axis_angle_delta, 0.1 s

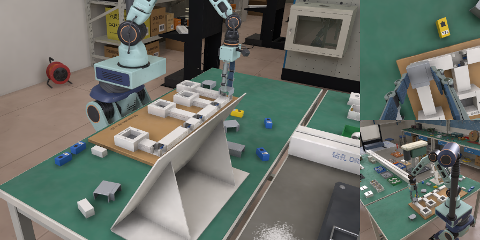R 428 168 91, -1 0 -100, 0 -100 0, 56. Base. Camera 976 -1149 613, -46 77 -45, 85 52 2

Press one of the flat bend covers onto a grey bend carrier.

position: 0.0 0.0 -0.1; rotation: -0.03 -0.38 0.93 0.1; gripper: 4.5
base: 0.0 0.0 0.0
